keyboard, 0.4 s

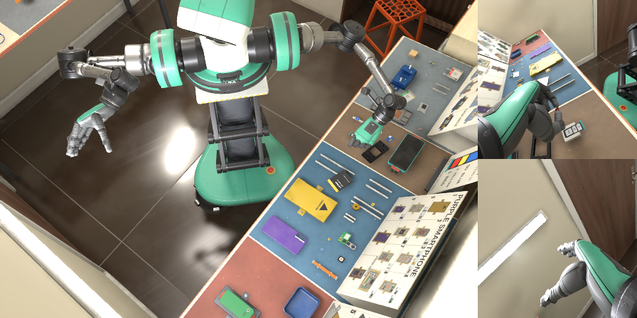R -498 993 581, 3 38 -92, -99 12 2, 96, tips 15 -12 123, 21 106 124, 4 106 125, -13 107 122, -28 104 102. L 324 1407 817, -19 97 15, 64 1 77, 1, tips 18 -34 106, 19 -57 108, 7 -44 68, -10 -42 60, -21 -40 54. Base. Camera 1461, -7 88 47, 100 8 0

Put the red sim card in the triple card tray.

L> d20 f18 w23 x1 thumb 0 -2 0 index 0 3 -1 middle 0 0 -1 ring 0 0 -2 little 0 0 -1
